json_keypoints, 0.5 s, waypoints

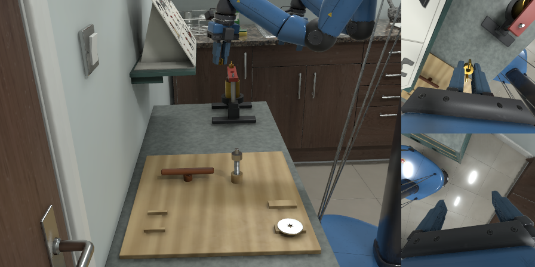R 307 -412 1031, 15 1 -99, 72 -69 11, 94. L 543 60 1077, 14 1 -99, -82 -56 -12, 19. Base. Camera 335 1395 1408, 19 -89 -40, -98 -19 -4
{"right": {"points": [288.1, -412.6, 1149.6, 265.7, -372.3, 1025.0, 347.5, -450.8, 1037.1]}, "left": {"points": [526.2, 59.8, 1196.3, 526.5, 49.4, 1075.1, 558.8, 71.5, 1079.7]}, "base": [0.0, 0.0, 0.000]}

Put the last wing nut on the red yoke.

{"right": {"points": [288.2, -412.6, 1149.6, 265.8, -372.3, 1025.0, 347.6, -450.7, 1037.1]}, "left": {"points": [518.5, -48.9, 1154.0, 509.3, -58.5, 1033.7, 532.5, -37.8, 1034.3]}, "base": [0.0, -0.1, 0.000]}
